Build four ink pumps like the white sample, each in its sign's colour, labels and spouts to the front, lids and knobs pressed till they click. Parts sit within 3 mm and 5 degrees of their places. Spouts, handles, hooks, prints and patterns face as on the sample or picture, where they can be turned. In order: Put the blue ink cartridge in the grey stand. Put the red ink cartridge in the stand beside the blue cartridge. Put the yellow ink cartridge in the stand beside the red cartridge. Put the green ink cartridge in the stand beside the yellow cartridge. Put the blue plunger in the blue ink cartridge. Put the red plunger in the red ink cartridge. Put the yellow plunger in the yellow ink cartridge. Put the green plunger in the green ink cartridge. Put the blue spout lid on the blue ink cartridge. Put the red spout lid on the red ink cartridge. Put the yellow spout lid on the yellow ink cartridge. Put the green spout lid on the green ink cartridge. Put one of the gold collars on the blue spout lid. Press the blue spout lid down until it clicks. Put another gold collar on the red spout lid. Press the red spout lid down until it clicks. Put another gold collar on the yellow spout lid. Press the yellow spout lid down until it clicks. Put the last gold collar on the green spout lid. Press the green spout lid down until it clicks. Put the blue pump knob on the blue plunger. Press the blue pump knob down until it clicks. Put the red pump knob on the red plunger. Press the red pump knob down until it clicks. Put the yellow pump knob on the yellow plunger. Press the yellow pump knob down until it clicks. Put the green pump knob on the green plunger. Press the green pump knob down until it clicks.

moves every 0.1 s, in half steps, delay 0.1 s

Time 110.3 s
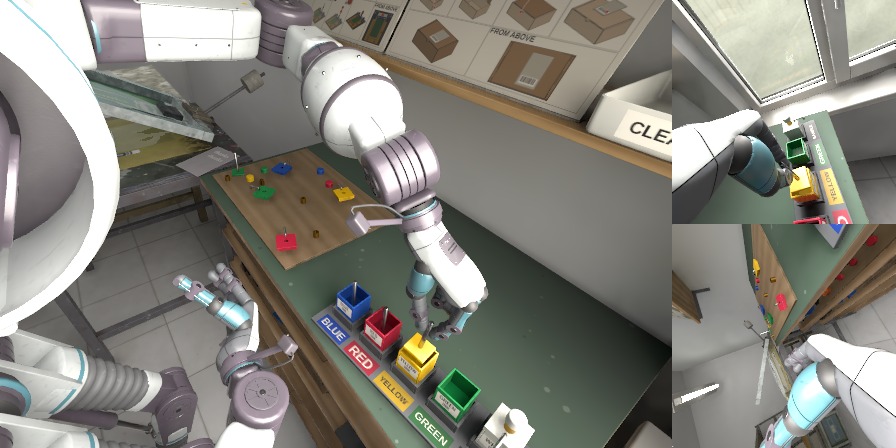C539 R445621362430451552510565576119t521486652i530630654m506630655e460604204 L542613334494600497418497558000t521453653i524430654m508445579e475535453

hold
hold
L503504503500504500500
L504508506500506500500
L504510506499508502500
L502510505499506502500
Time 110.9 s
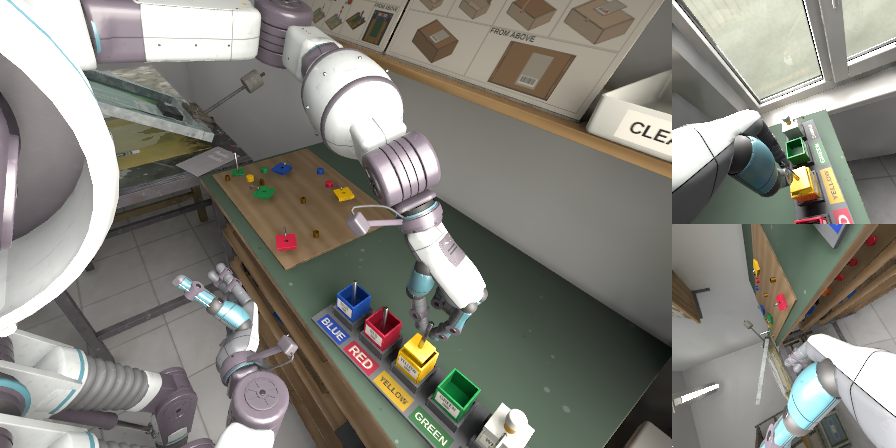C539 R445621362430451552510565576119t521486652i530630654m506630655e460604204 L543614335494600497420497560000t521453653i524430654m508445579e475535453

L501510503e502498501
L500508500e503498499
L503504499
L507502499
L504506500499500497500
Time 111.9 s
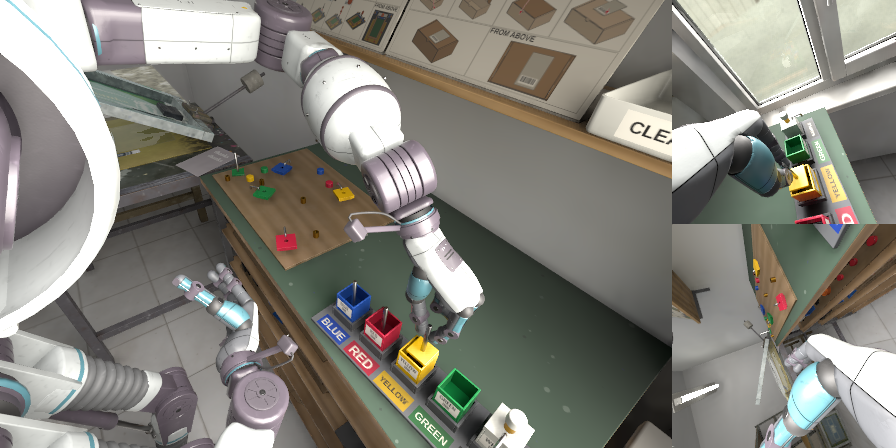C539 R445621362430451552511565576119t521486652i530630654m506630655e460604204 L543617335497600497421499562000t521453653i525431654m508445579e474537454

hold
hold
hold
hold
L506500500501500509500
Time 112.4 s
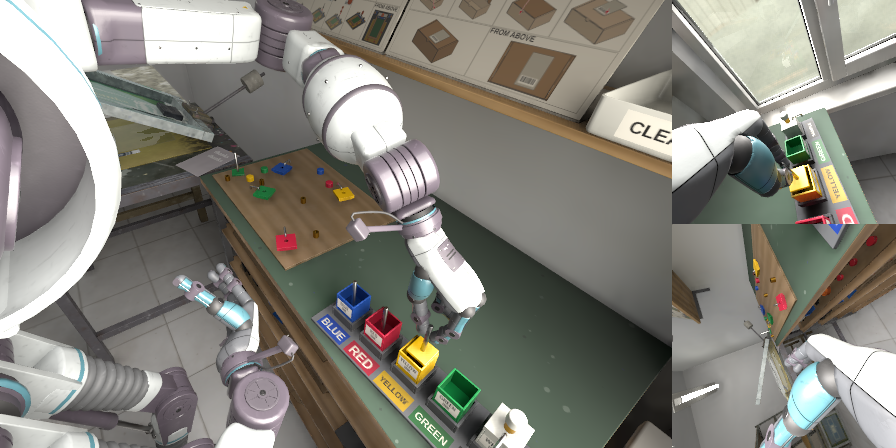C539 R445621362430451552510565576119t521486652i530630654m506630655e460604204 L543617335496600497421498562000t521453653i525431654m508445579e475537454

L511500500500500515500
L517498501500500520500
L513498499500500520500
L509492499501500513500t502491497i501506498m500499499
L501490498500500504500
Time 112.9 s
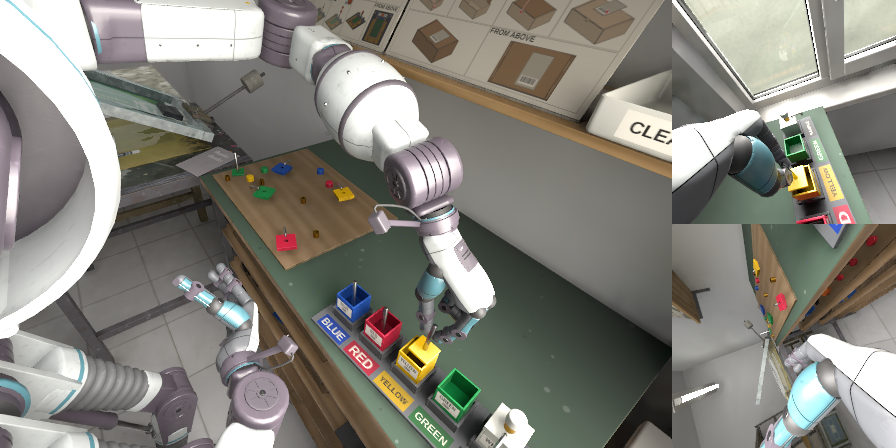C539 R445621362430451552510565576119t521486652i530630654m506630655e460604204 L545616335482598497422488562000t521453653i525431654m508445579e478534450

L491490501500502496500
L485492500499502491500
L485496500499502493500e490494513
L491498501498502495500
hold
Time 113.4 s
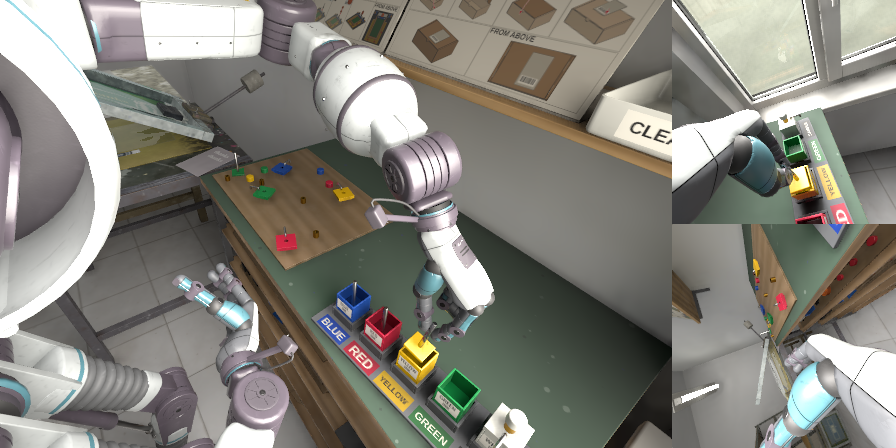C539 R445621362430451552510565576119t521486652i530630654m506630654e460604204 L543614335486599497423490563000t522452653i524430654m508444579e477533452

L498502499500500500500
L500500500
hold
hold
L500502500498502499500
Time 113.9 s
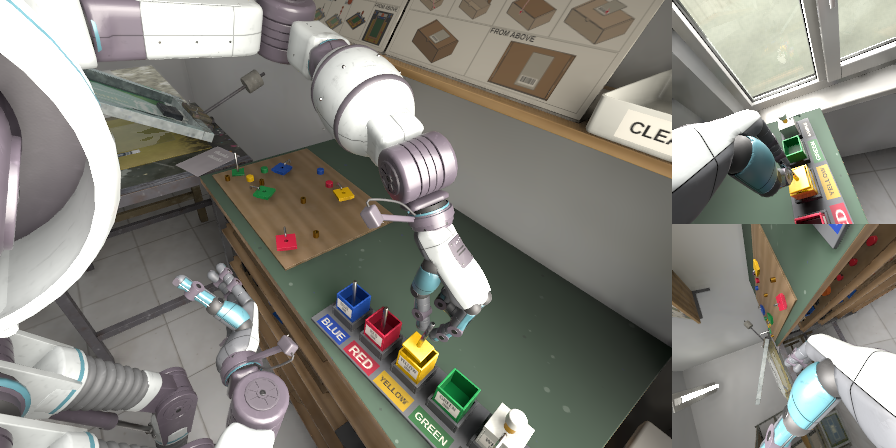C539 R445621362430451552510565576119t521486652i530630654m506630654e460604204 L543614335486599497423491563000t522452652i524430654m508444579e477532452

L499506502493504497500
L501508503493504497500
L501508503494502498500
L504506500
L505506498
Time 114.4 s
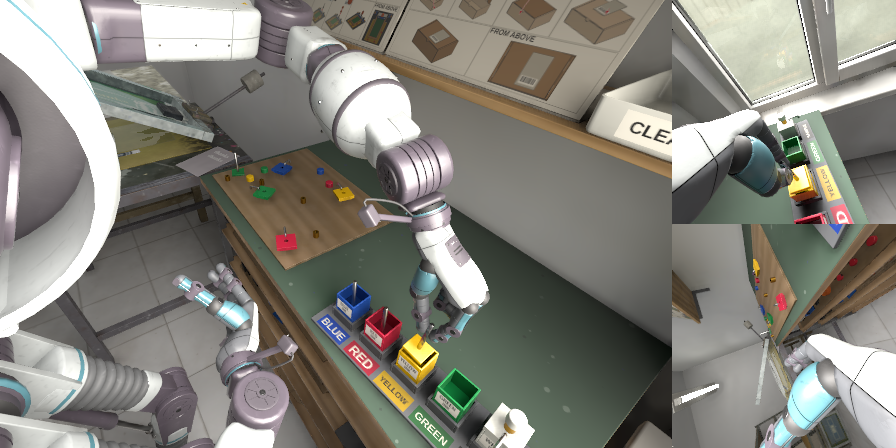C539 R445621362430451552510565576119t521486652i530630654m506630654e460604204 L543616336488599493424495565000t522452652i524430654m508444579e475535454

L505504498501500498500
L500504500500500496500
L495508502500500494500
L490510502499500493500
L491510501499500493500
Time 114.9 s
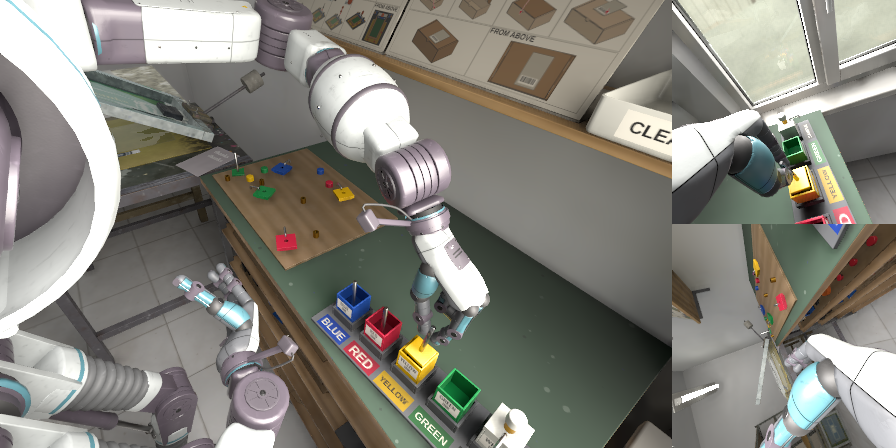C539 R445621362430451552510565576119t521486652i530630654m506630655e460604204 L544617335491599493424497565000t522452652i524430654m508444579e474537454

L494510500500500496500t502494498
Lt502493498i501508498
hold
hold
hold
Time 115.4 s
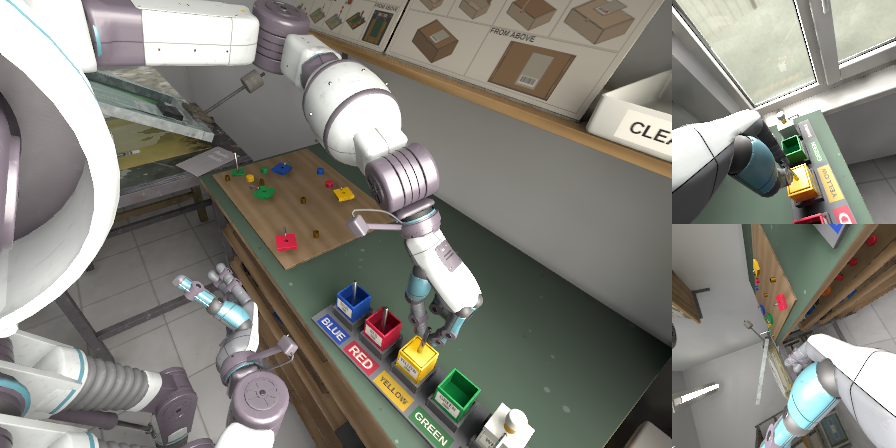C539 R445621362430451552510565576119t521486652i530630654m506630655e460604204 L543618336494600493424500565000t522453653i524430655m508444578e473539455

L497508501499502497500t501491497i501508497
L496514500500502496500t502490497i502509497
L495522502499502493500i502510497
L496524500499502493500e491518505
L496528500
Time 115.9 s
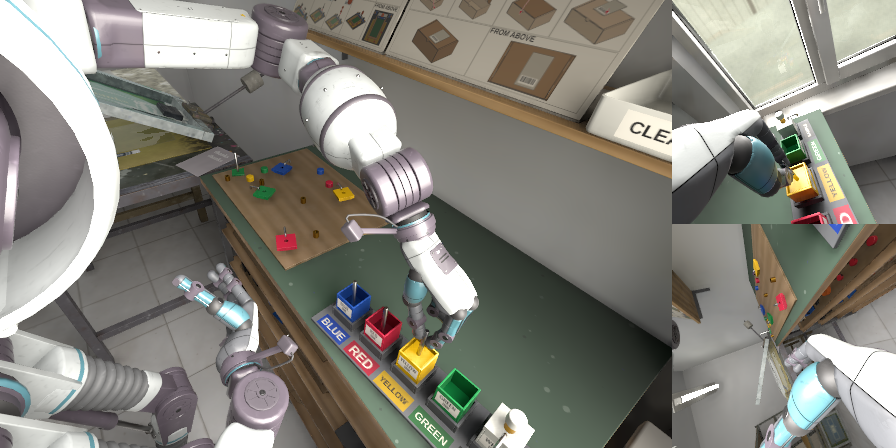C539 R445621362430451552510565576119t521486652i530630654m506630655e460604204 L542621336498600492425504566000t522452653i525430655m508444578e472541456

L496526500500500496500
L497524501
L497518501
L500512500
L500510500
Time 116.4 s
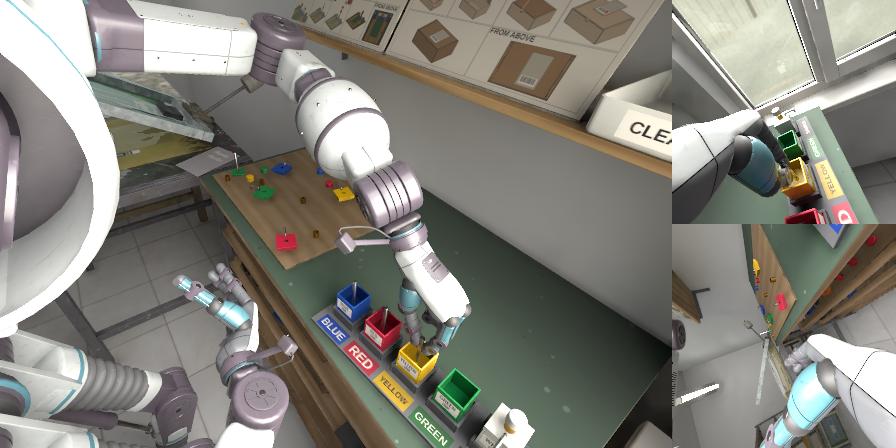C539 R445621362430451552510565576119t521486652i530630654m506630655e460604204 L542625336500600492425506566000t522452653i525431655m508444578e470545457

hold
hold
hold
L500500500
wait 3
Lt501494498i501506498
Lt500499500i500501500
Lt500501500i500499500
hold
Lt500501500i500499500
Lt500501500i500499500
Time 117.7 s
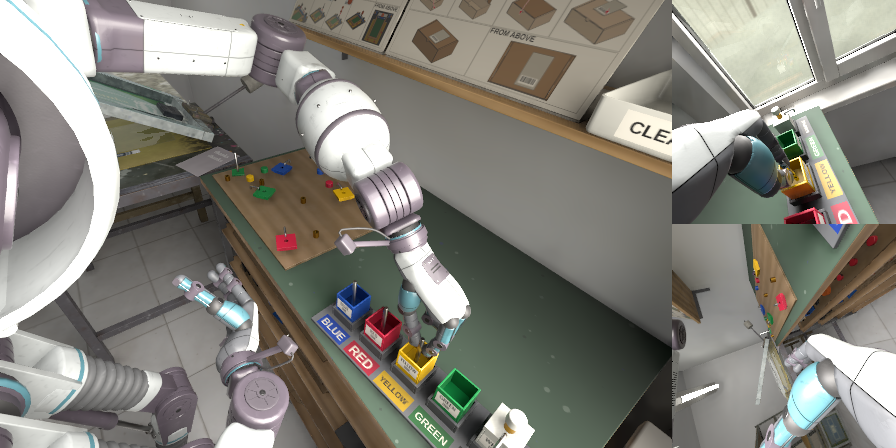C539 R445621362430451552510565576119t521486652i530630654m506630655e460604204 L542626336500600492425506566000t522454653i525429655m508444578e470546456

Lt500504500i499496500
Lt500506500i499494500m500499504
Lm500502508
Lm500504508
Lt500502500m500501508
Lm500498505
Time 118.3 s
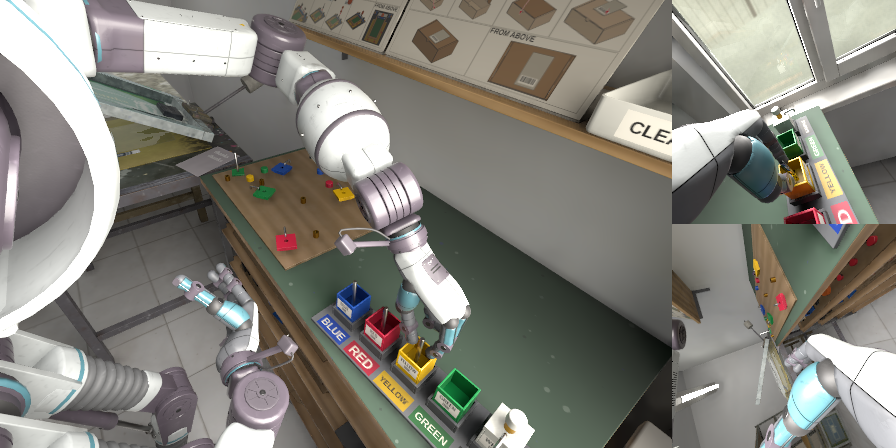C539 R445621362430451552510565576119t521486652i530630654m506630654e460604204 L542626336500600492425506566005t522460653i524423655m509447586e470546456

L500496500m500498505
L500486500
L500472500
L498452499m500501501
L493444506
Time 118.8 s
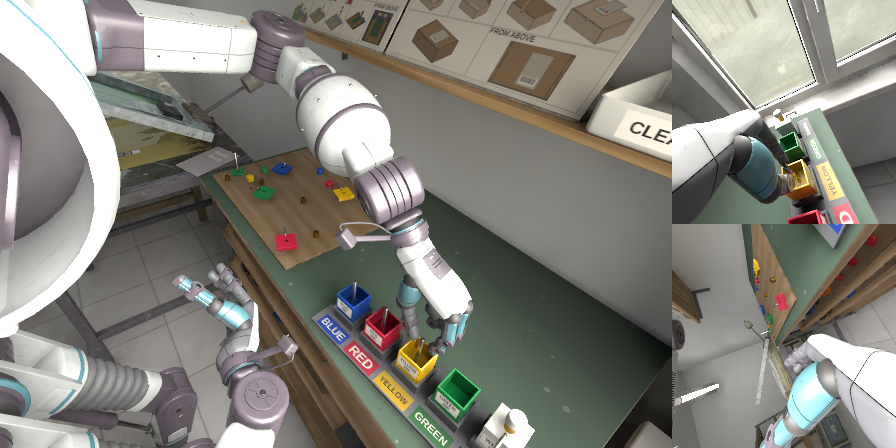C539 R445621362430451552510565576119t521486652i530630654m506630655e460604204 L542622336500600492425506566007t522461653i524422655m509445592e470544457

L487448521500498500500e486460522
L471460542500494500500e468466541
L453472571501490503500
L435482596501488503500
L425488611501486503500e394488586
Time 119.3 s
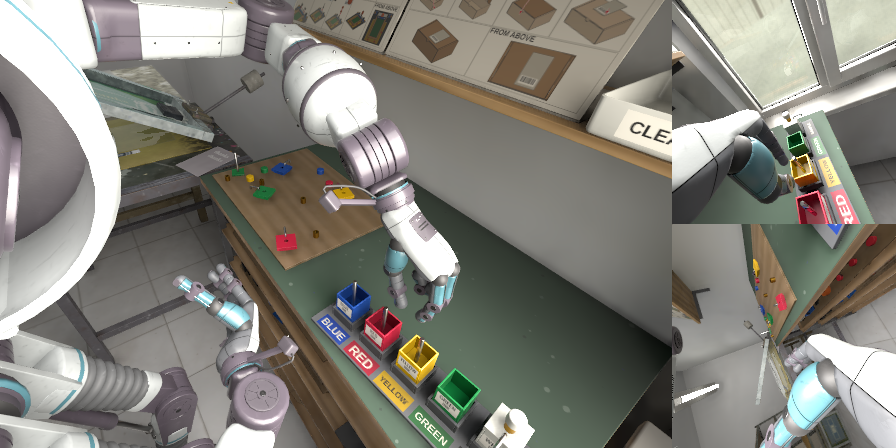C539 R445621362430451552510565576119t521486652i530630654m506630655e460604204 L535611346500600492422505562007t522461653i524422655m509446593e464536465

L420494616501484503500e382488585
L418498617501482503500e373488579
L420500618503480503500e367490572
L418502617503478503500e360490564
L420502618503478503500e355488556
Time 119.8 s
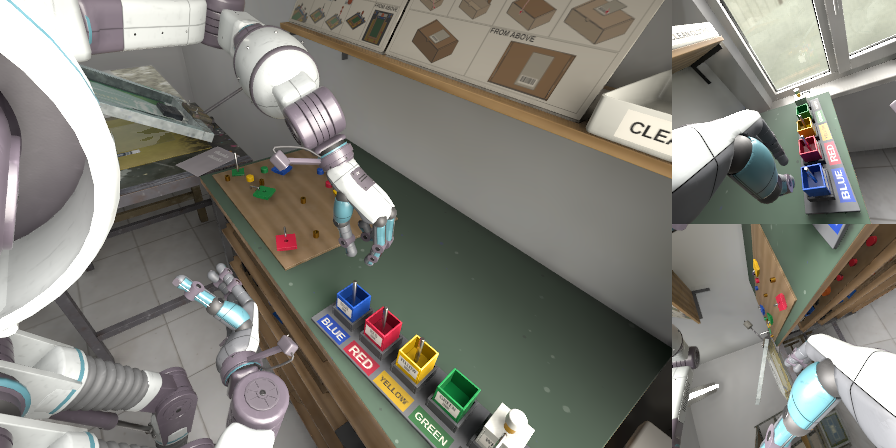C539 R445621362430451552511565576119t521486652i530630654m506630655e460604204 L515610375501600493413504550007t522461653i524422655m509446593e434534485

L417502619503478503500e348486546
L420502618503478503500e345484539
L420500618501478503500e339482525
L420502618501476503500e338482514
L420500618503476503500e338482503
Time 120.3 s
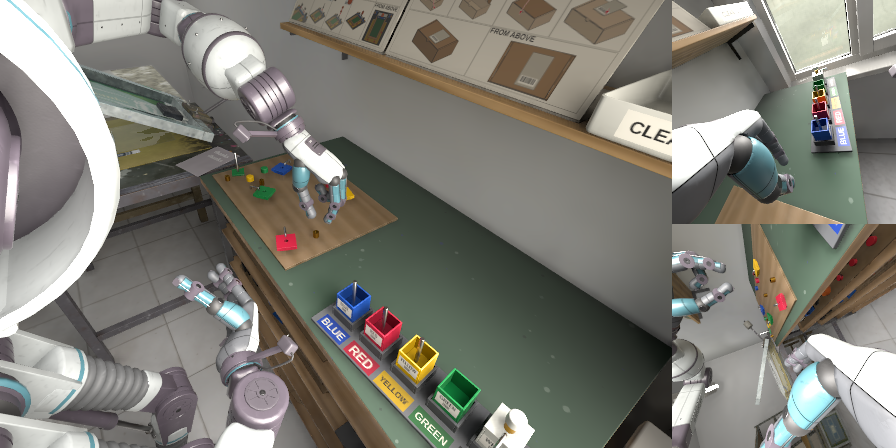C539 R445621362430451552511565576119t521486652i530630654m506630654e460604204 L495610404501600494405503532007t522461653i524422655m509446593e395531496

L420502618503476503500e341484491
L420502616504476502500e340482482
L420502618504476502500
L420500618504476502500
L420500618503476503500
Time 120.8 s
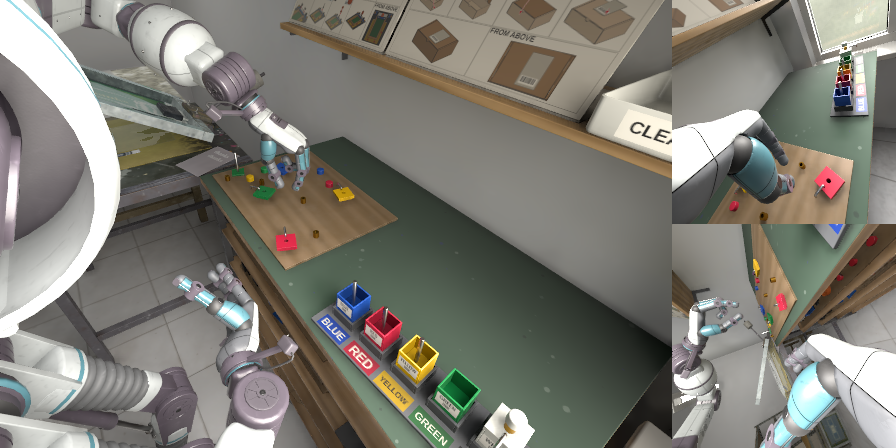C539 R445621362430451552511565576119t521486652i530630654m506630654e460604204 L474610434501600496401501512007t522461653i524422655m509446593e354527493

L420500616501476503500
L422500617502476501500
L420502618504478502500
L420502618504478502500
L420502618502480501500e413494444
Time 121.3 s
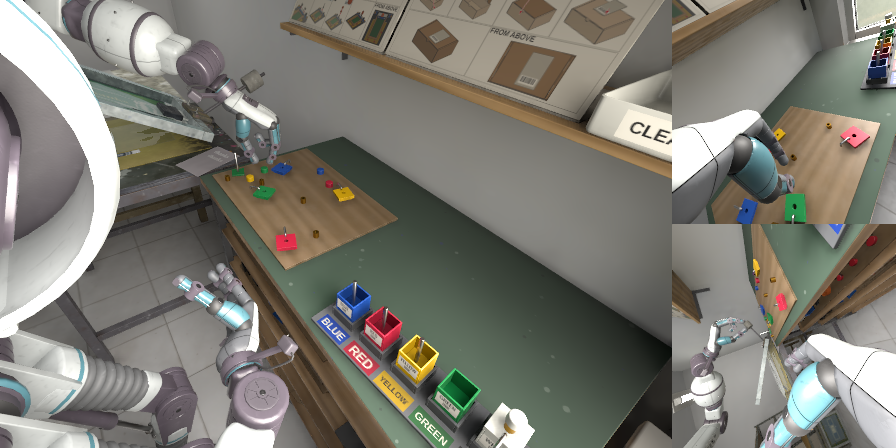C539 R445621362430451552511565576119t521486652i530630654m506630655e460604204 L452610466501600498401500490007t522461653i524422655m509446593e317524477

L420504618502480501500e424500444
L420508616502480501500e435500449
L424514613504482502500e453500458
L428524604502484501500e466498468
L438534589502488501500e478498480
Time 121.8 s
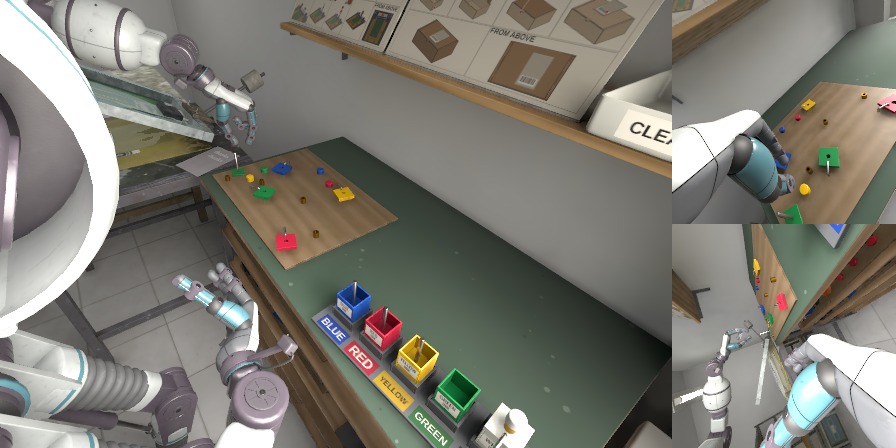C539 R445621362430451552510565576119t521486652i530630654m506630654e460604204 L434613492501600499403500475007t522461653i524422655m509446593e303524466

L456536568502490501500e489500491
L471544544e503498503
L486536522502496501500e505502504
L495524507e505500504
L498512499502498501500
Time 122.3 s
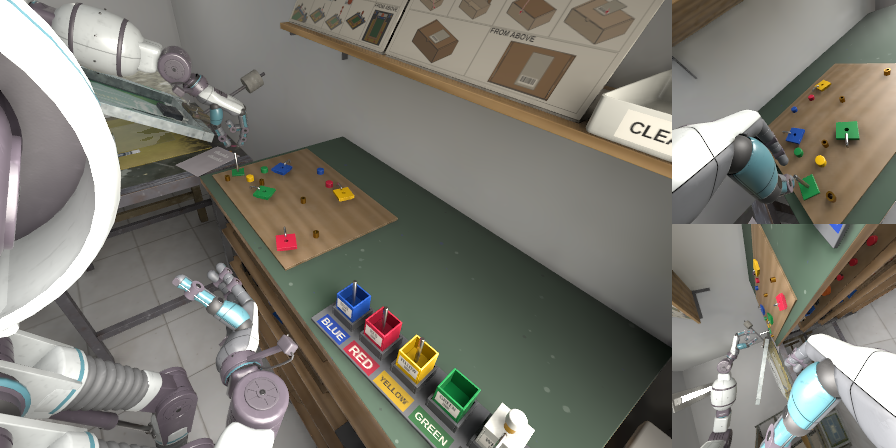C539 R445621362430451552510565575119t521486652i530630654m506630654e460605204 L426622505500600499405500469007t522461653i524422655m509446593e301524464

hold
hold
hold
L503506499
L501516498
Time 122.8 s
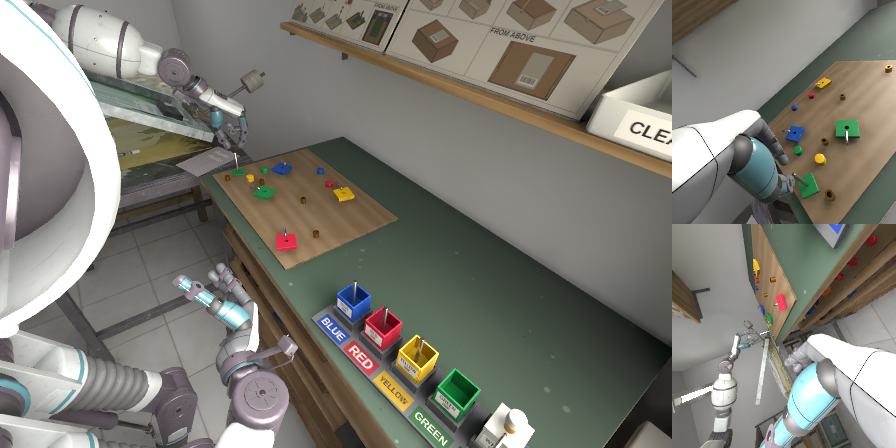C539 R445621362430451552510565576119t521486652i530630654m506630655e460604204 L426623505500600500405500469007t522461653i524422655m509446593e302524465

L501532498
L499542497
L500542500
L500534500
L500524500
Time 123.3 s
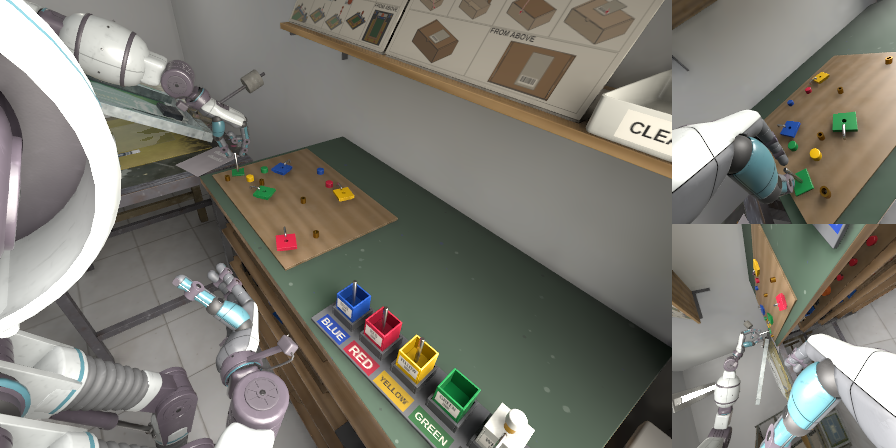C539 R445621362430451552510565576119t521486652i530630654m506630655e460604204 L426631505500600500405500469007t522461653i524422655m509446593e304524467

L499516497
L500506500500498500500
hold
L499500502
hold
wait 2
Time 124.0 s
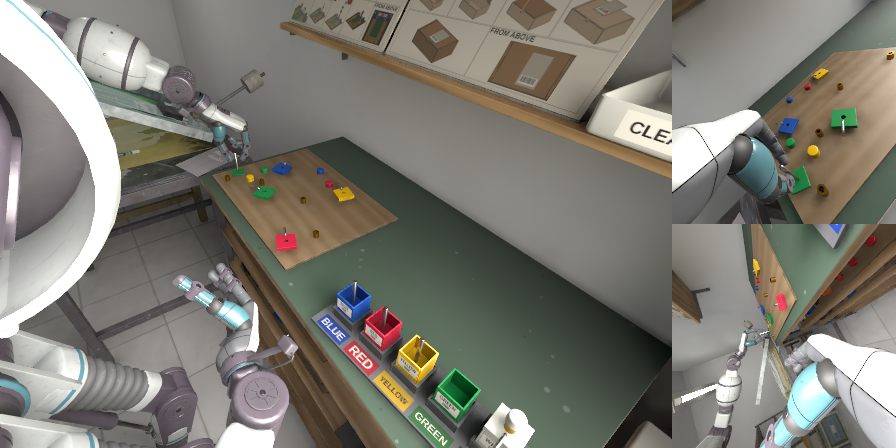C539 R445621362430451552510565576119t521486652i530630654m506630654e460604204 L426634505500600500405500468007t522461653i524422655m509446593e306524468

Li500502500
Lt500496501i500506500
hold
Lt500496500i501506500
Lt500494500i501506500
Lt500494500i501506500
Lt499497500
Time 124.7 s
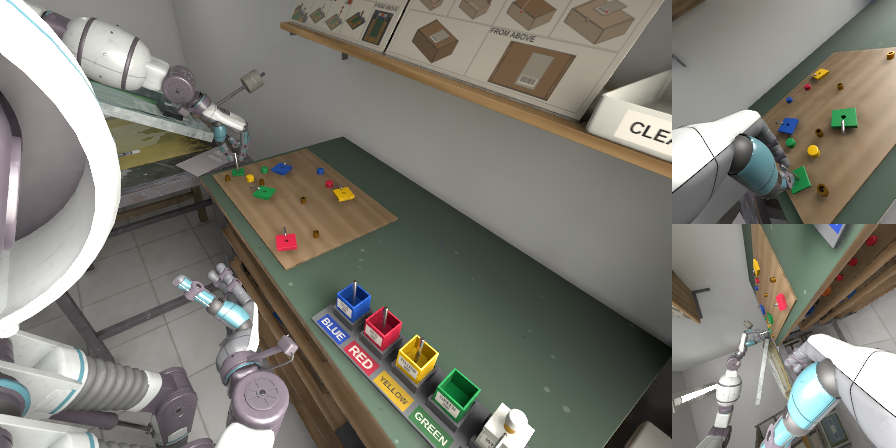C539 R445621362430451552510565576119t521486652i530630654m506630655e460604204 L426634505500600500405500468000t522456654i525430656m509446593e306524468

Lt500497498i500505498
Lt501493497i501508497m500500497
Lt501490496i501510496m500501496
L500498500
L500488500t501490497m500500496
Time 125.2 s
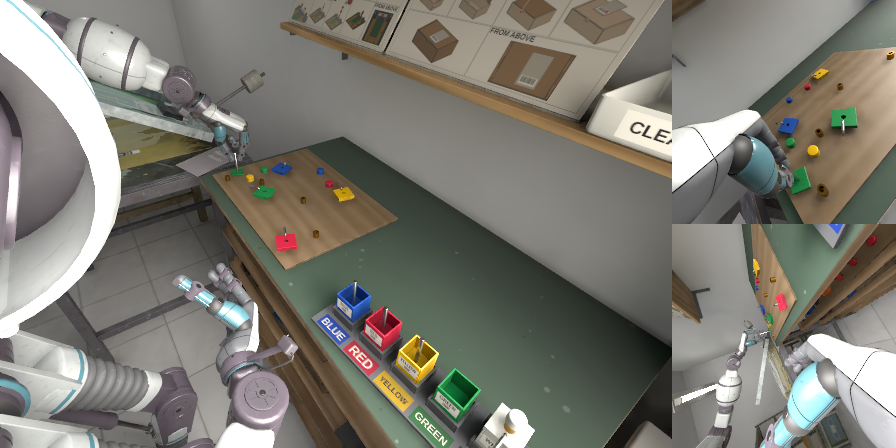C539 R445621362430451552510565576119t521486652i530630654m506630655e460604204 L426634505500600500405500468000t521455653i525432655m509446590e306524468

L502474496500502500500i502510497m500500496
L511456485500504500500m500500496
L525442467500506500500m500500496e487500490
L545440439500508500500e497506497
L563446414500512500500m500500496e515508511
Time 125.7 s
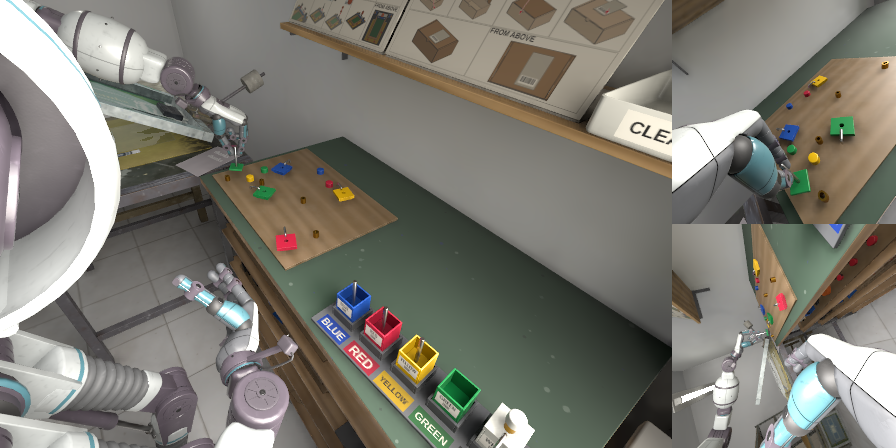C539 R445621362430451552510565576119t521486652i530630654m506630654e460604204 L428626502500600500405500470000t521455653i525432655m509446584e303524466

L571464393497514501500
L582464389497516501500t503490498m500499497
L581476386497516501500
L581484385499518502500
L579484386500518500500t502490497m500499499
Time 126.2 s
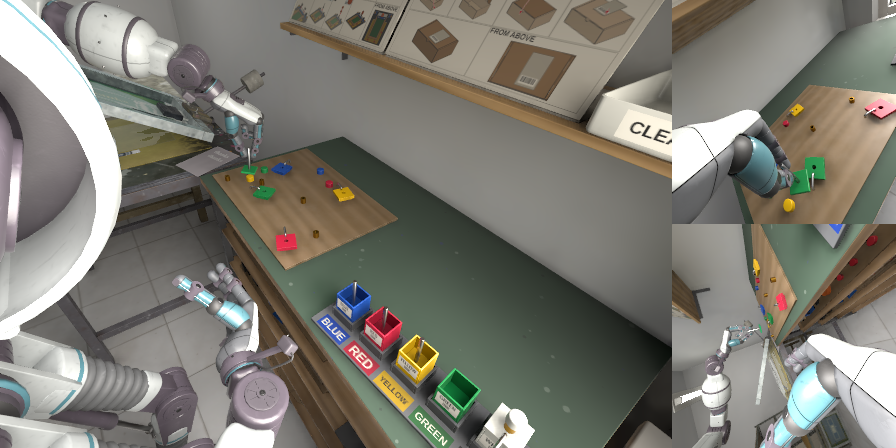C539 R445621362430451552510565576119t521486652i530630654m506630655e460604204 L447615474499600499402499483000t521455653i525432655m509445580e315525476

L580484384498518499500
L581484385497518501500e607502560
L581486385497520501500e625498559
L582484387497522501500
L579488386497522501500
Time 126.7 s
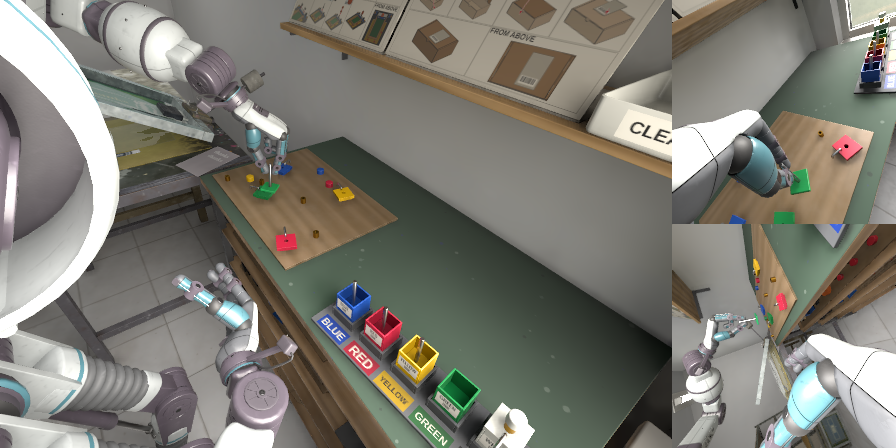C539 R445621362430451552510564576119t521486652i530630654m506630655e460604204 L465612448499600499400499497000t521455653i525432655m509444579e337526487

L580484384498522499500
L580484384498520499500e656502531
L581484385498520499500e665500520
L581484386500522500500e667498510
L581484385498522499500e666502497
